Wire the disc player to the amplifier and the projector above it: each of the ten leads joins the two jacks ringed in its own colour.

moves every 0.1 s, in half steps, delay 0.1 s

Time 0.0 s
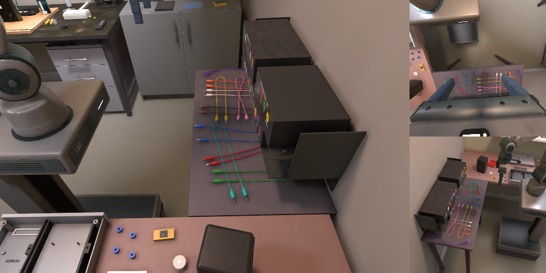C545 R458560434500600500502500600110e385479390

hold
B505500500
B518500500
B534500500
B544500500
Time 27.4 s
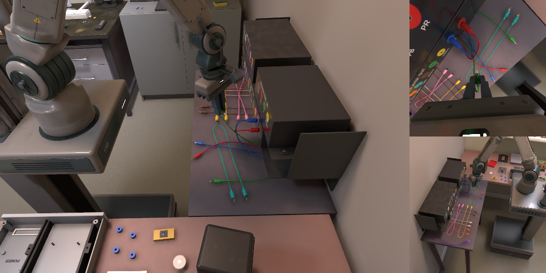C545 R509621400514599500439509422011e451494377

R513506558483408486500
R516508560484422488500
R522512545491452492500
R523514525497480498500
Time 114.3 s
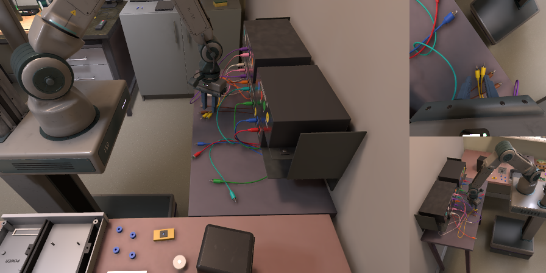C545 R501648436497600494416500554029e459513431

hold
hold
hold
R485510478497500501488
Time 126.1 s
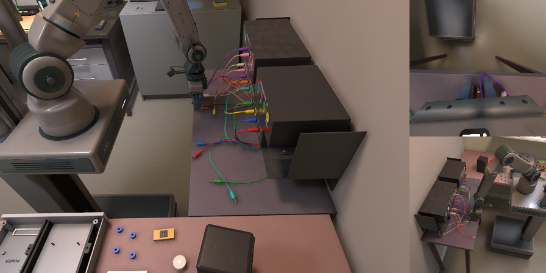C545 R487655451495600499488500599024e458516437

R509502501
R520500502
R530500504
R535500504
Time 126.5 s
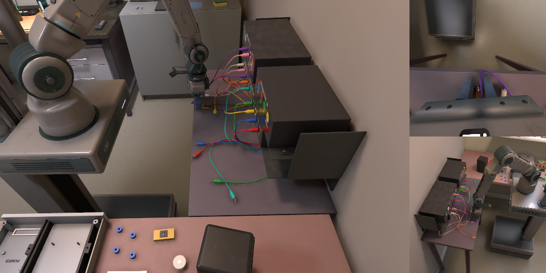C545 R489656452495600499488500599024e459517437

R539500504
R536500505499500497500
R529500503
R517500503
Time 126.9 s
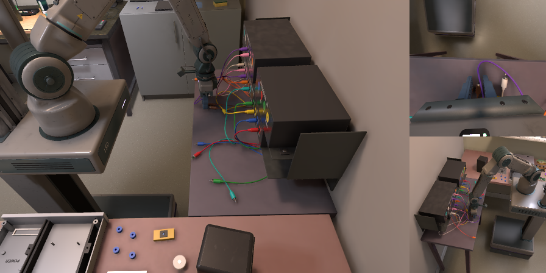C545 R497656453496600499488501599024e461519437

R509500501
hold
hold
hold
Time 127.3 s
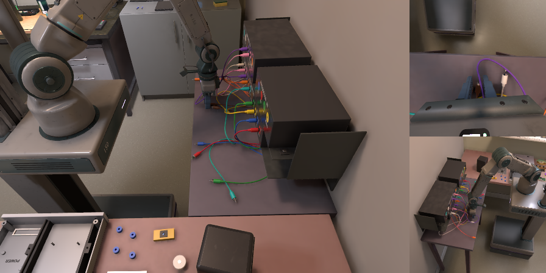C545 R499656453496600499488501599024e462520437

R493486500500500500497
R486466501
R474438501502502501500
R464418498501504503500
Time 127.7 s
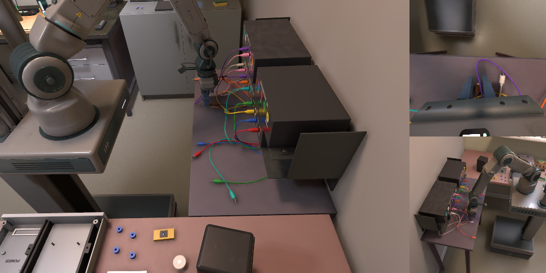C545 R497651453496600499488501599021e460518437

R460408481501508503500
R464420466500512504500
R490476450500514504500
R517540450499516506500
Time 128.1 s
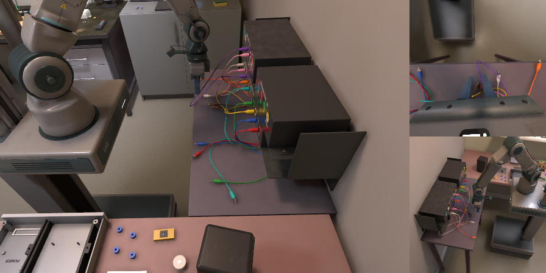C545 R489634449494600500495500600021e449504430

R536582477499516506500
R544588512500514504500e565578531
R546562545500512504500e541570540
R548530560501510503500e522554538
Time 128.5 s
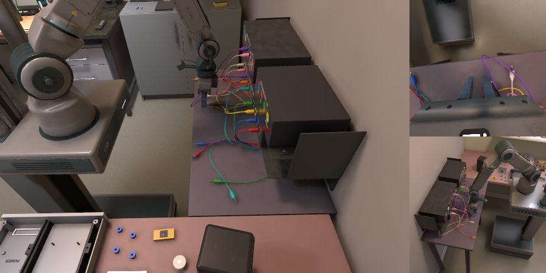C545 R496650446490600500506500600021e459513431

R543506546
R533500519
R520498502
hold
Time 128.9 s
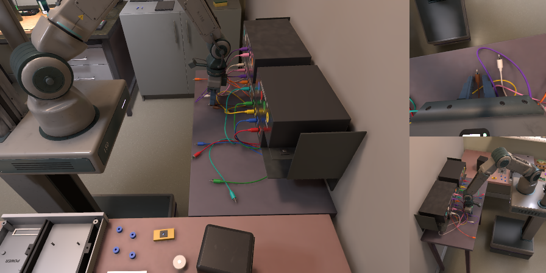C545 R505652453489599501509500600021e463521436

hold
R500500500
hold
hold
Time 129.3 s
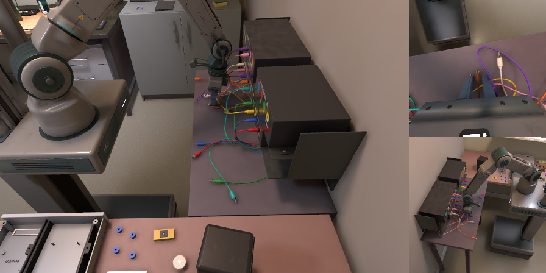C545 R505652453490599501509500600021e463521436

hold
R496500500499500502497
R488502500
R483506502500500504500
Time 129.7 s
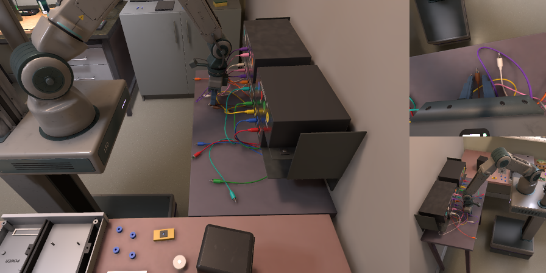C545 R505652453489599501509500600020e463521436

R480510502
R483514502501502503500
R486516501501500503500
R491514499
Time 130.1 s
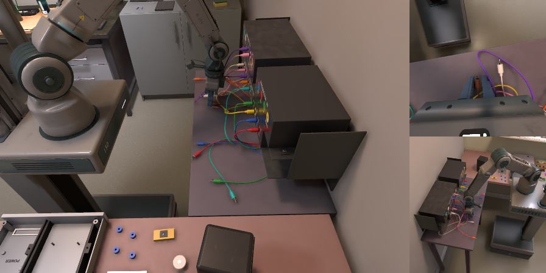C545 R501654454487599501510500600018e463522437

R497512498
R500508500
R500506500
R500506500
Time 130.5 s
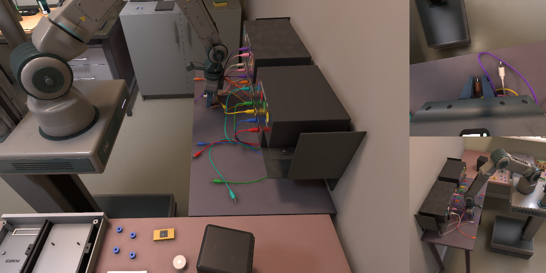C545 R500655454486599501509500600018e464523437

R500506500500500500482
hold
hold
hold
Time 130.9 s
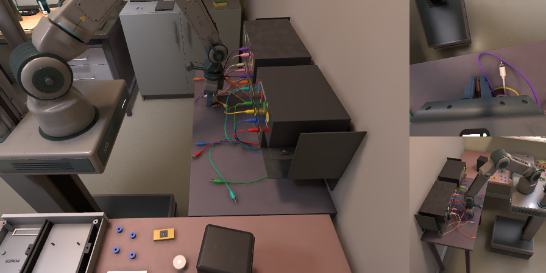C545 R500655454486599501509501600011e464523437

hold
hold
R490504501
R479502500
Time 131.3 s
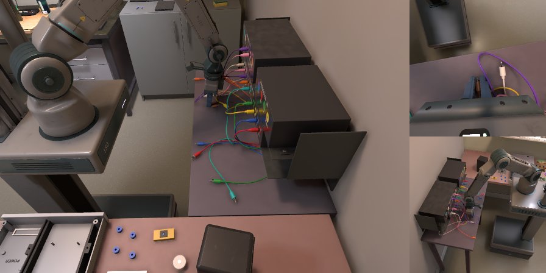C545 R500655454486599500509501600011e464523437

R463502500
R456502500
R459504499
R470504499500500500510
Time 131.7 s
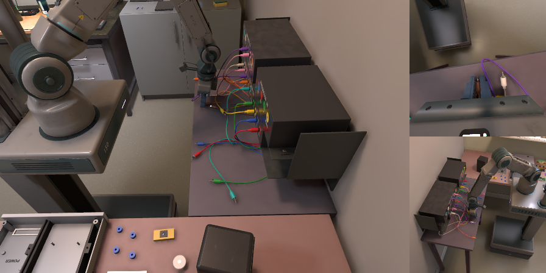C545 R493656454487599501509500600011e462521437

R482504499500500500509
hold
hold
R502500501
R509500501
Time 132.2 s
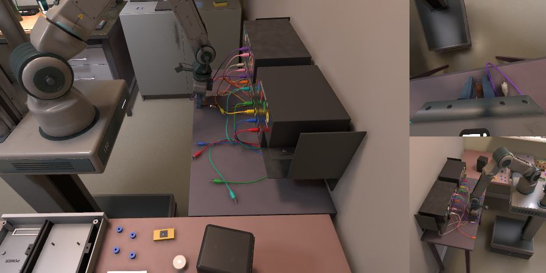C545 R490656454487599501509500600020e461520438

R517498498
R523500497
R522502499
R514502499
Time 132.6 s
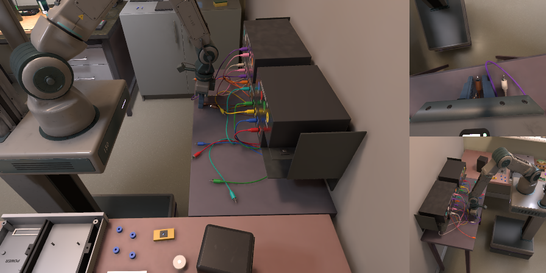C545 R493656453487599501509500600020e462521437

hold
hold
hold
R507500500
R513500498500500500480
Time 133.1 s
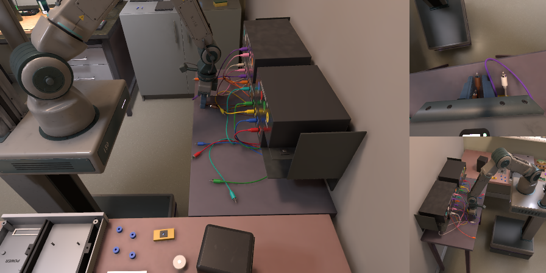C545 R494656453486599501509500600020e463521437

hold
hold
hold
hold
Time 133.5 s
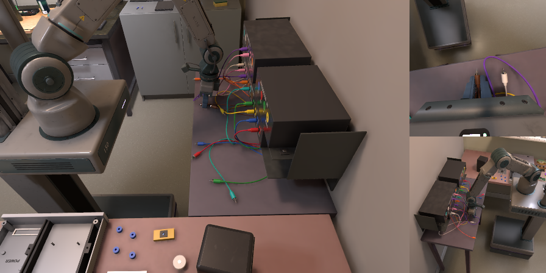C545 R496656453486599501509500600011e463522437

hold
R503482499
R506460501
R512424500
R516396500
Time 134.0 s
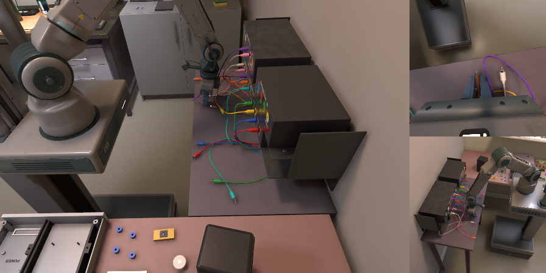C545 R497652453487599501509500600011e462519436

R519378499
R519374499
R521372500
R521374496500492500500
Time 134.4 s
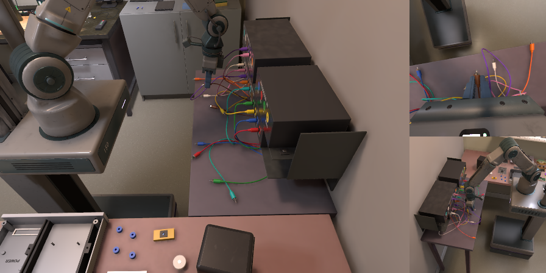C545 R500629453487599501509500600011e453507430

R520388489505462496500e461456464
R518408480508428491500
R515432474507406488500
R515450470508398486500
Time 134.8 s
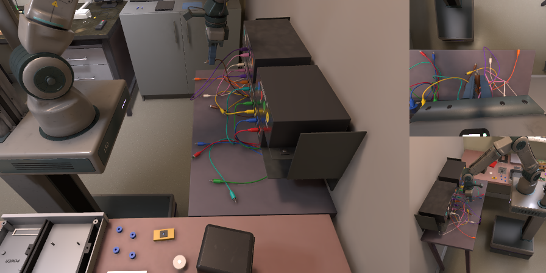C545 R504608452489599501491498600011e444497422

R515464462505396487500
R514474455504396486500
R513484450499396486500
R512494447496396486500
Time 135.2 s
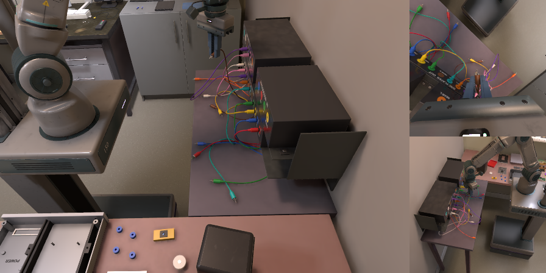C545 R507598445498600500427498569011e441491412

R512502447495396485500
R513512450494396487500
R513522454492396486500
R514530460487396486500
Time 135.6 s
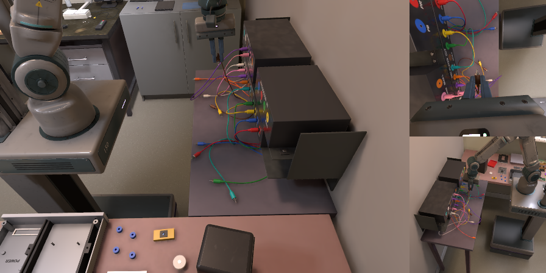C545 R509598433508600500401508492011e439488404

R515538467485396487500
R512544475483398486500
R513550482480398486500
R511554488478400485500e528514500
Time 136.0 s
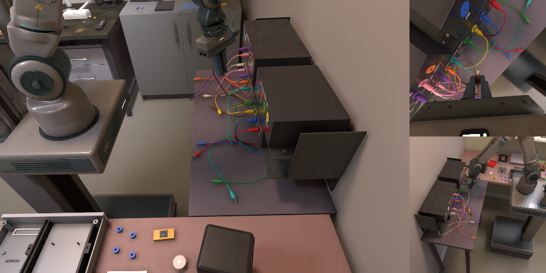C545 R512605426518598500433512427011e442489399

R512564495479408488500e536520509
R510570499483424490500
R510560499488454493500
R507542500495480497500
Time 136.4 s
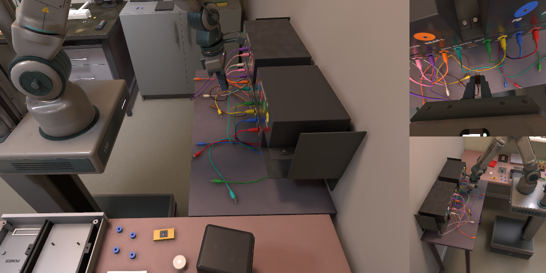C545 R514616424525597500486504401011e450493400

R504520500
hold
hold
hold
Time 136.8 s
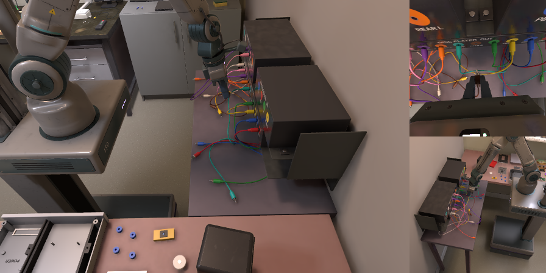C545 R516624424527596500501500400011e453496402

hold
R519506499
R538510499499502502500
R555512497498502503500
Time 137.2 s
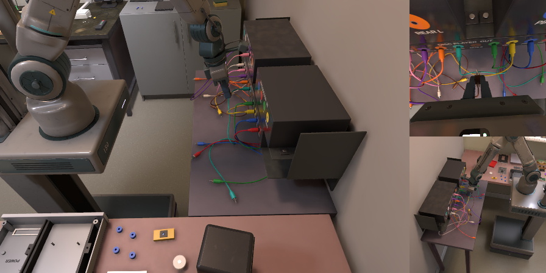C545 R518624424527596500501500400011e454497402

R558508499
R549504498
R535502499
R522500501
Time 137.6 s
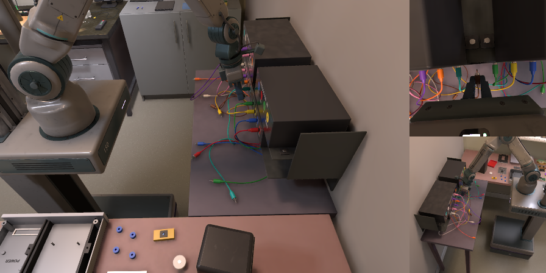C545 R528626424526597499500499400011e462502400

R515500502
R512500500
R514500499
R519498499
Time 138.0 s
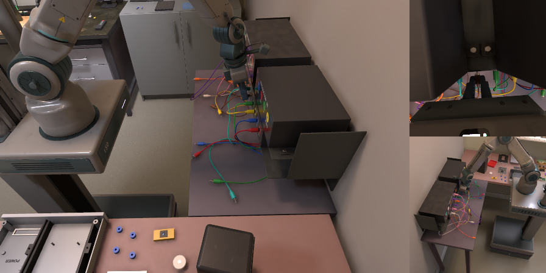C545 R532626424525597499500499400011e464504399

R521498500
R521498500501500498500
R518498501
R521498500
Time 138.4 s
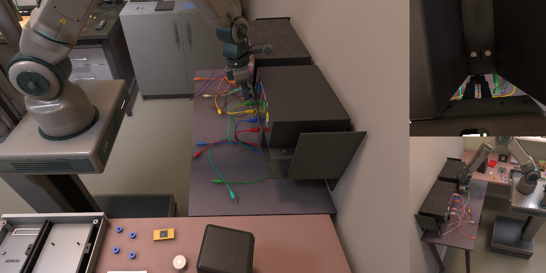C545 R533626424524597499500499400011e465505398

hold
hold
R511498502
R502498501500500496515
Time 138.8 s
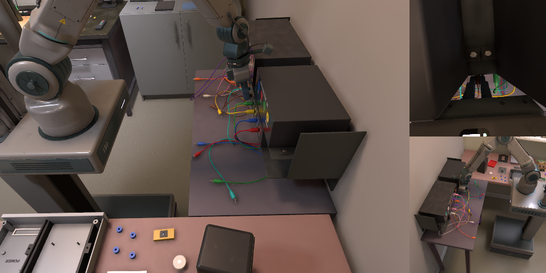C545 R533626424524597499500499400011e466505398

hold
hold
hold
R497498501
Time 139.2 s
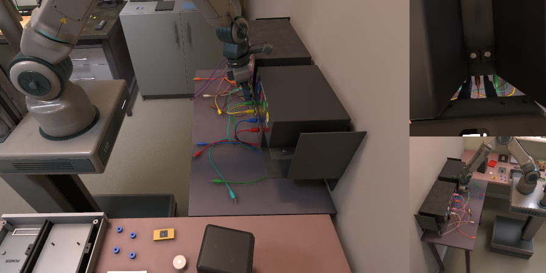C545 R533626423525597499500499400026e465504399

R488486500
R478466499
R458436497502502501500
R440414493503510502500
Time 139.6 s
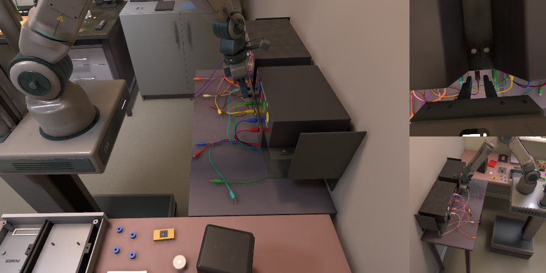C545 R530621423526597499500499400026e462502398

R426408480507532504500e405434484
R422416467512554507503
R424436452515574511500
R429456436516586512500
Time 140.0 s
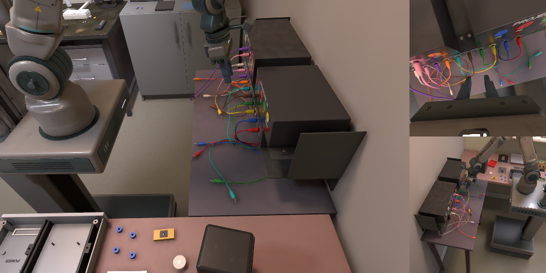C545 R515604419523597499473505404029e444489394

R434478423516592512500
R437496417515592511500
R442516413512592511500
R447532416509592512500
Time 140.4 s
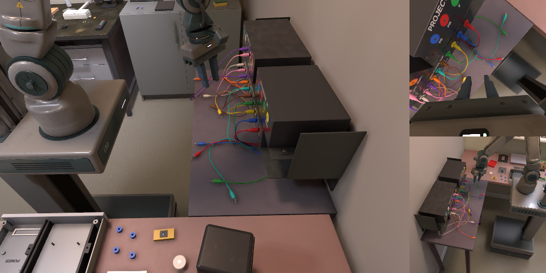C545 R501600404515599498420511440029e430483391

R454554427507592511500
R462572441506592510500
R472588456504592509500
R482596471501592510500
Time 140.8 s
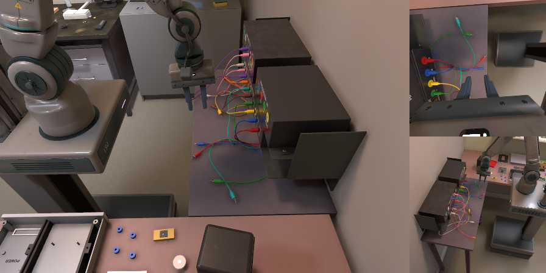C545 R493610391507600497400506494029e432484389

R490604485499590509500
R495608493498584508500
R498610496497564505500
R500604500498542503500
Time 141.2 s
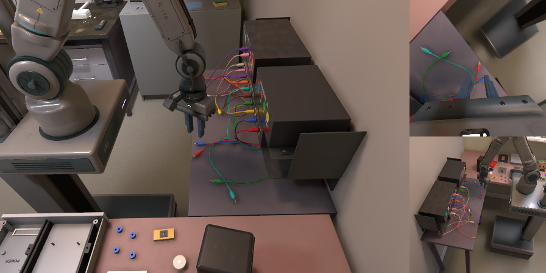C545 R490631387498600496417500555029e452494392

R499578502499520502500
R500550500500508500500
R500522500
hold
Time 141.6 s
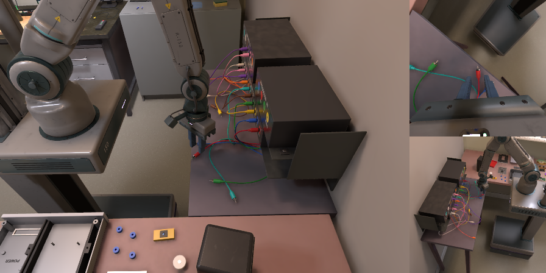C545 R490648387495600496429500571029e467505394

hold
hold
hold
R500510500497500501495
R499520502495502504500
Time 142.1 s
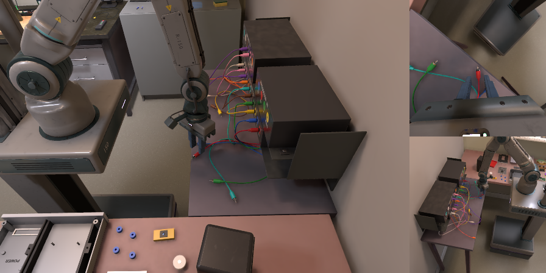C545 R490649387496600496429500571029e467506394

R499528502495504504500
R499530502495504504500
R498524499
R500518500
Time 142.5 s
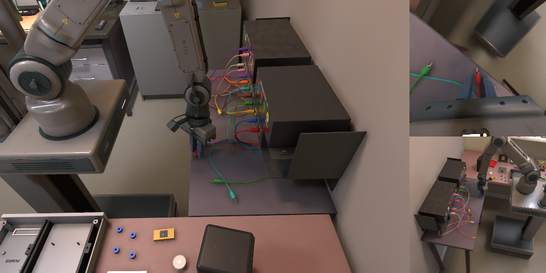C545 R490654387493599493431500572024e471511398

R500510500
R498506499
hold
hold
R498500499500500500476
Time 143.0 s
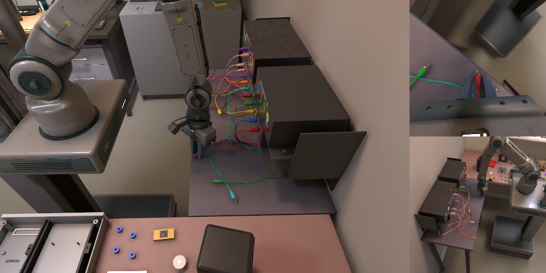C545 R490656387493599492431501572024e473513399

hold
R500500500
hold
hold
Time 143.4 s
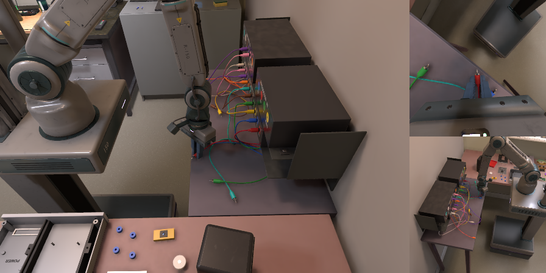C545 R490656387493599492431501572011e473513399

hold
R500482500
R500460500e469468510
R500424500
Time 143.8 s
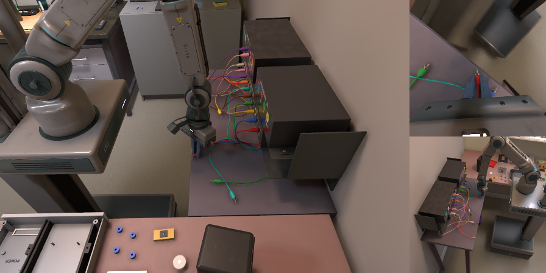C545 R490656387492599492431501572011e472512399

R500396500500496500500
R503382499502482501500
R505386499502462501500
R511410502504432500500
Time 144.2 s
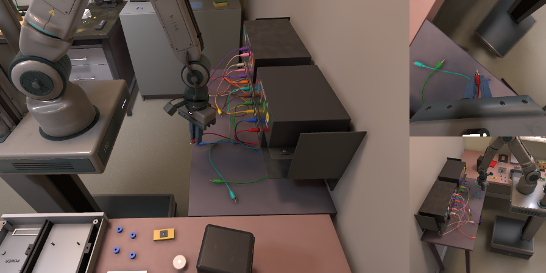C545 R490639387493599492429501571011e457498399

R512434503507408500500
R515448502508396498500
R517450503506394497500
R520454505503394495500
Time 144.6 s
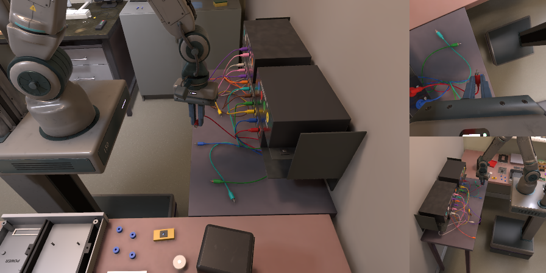C545 R492620387498600494401499517011e444489391

R525456505500394496500
R531460506500394496500
R537464508499394495500
R542470508497394494500e495498485
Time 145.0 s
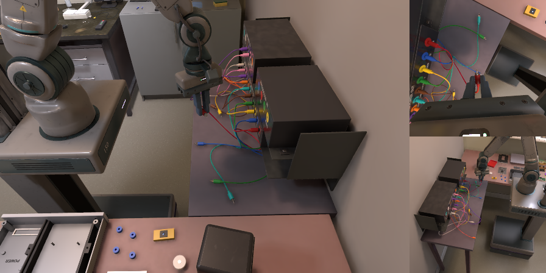C545 R497612388504600496412501453011e437486386

R543472509495396493500e498500487
R548472509495402493500
R551474508495416493500
R547482506496446495500
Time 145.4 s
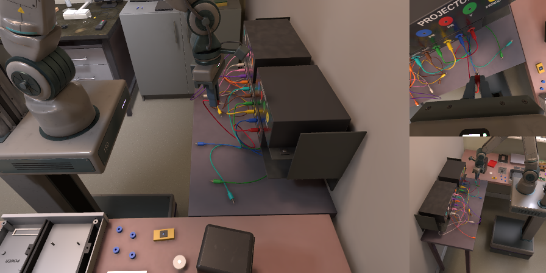C545 R506605390511599499476502403011e437486382

R539490504498476499500e520510481
R522496501500492500500e515508486
Re505502491
hold
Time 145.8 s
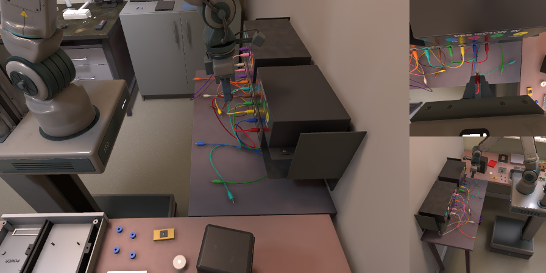C545 R514602391512599500500500400011e440488379

hold
hold
hold
R521500500
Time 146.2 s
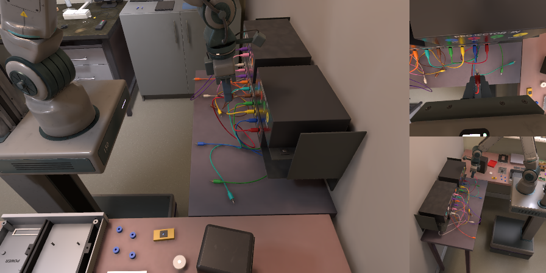C545 R514602391513599500501500400011e440488379

R541500501498502499500
R557502501
R562500501
R553500500
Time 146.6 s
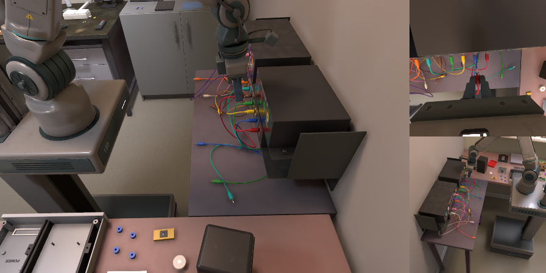C545 R523603391513599499500499400011e445490378

R537500500
R522500501e517512487
R515498502e512510484
R514500499
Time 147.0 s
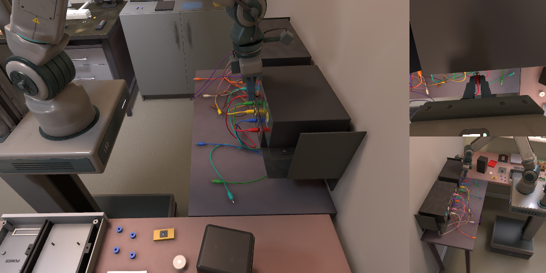C545 R530602391513599499500499400011e451494377

R514500499
R516498500
R521498500
R523498500
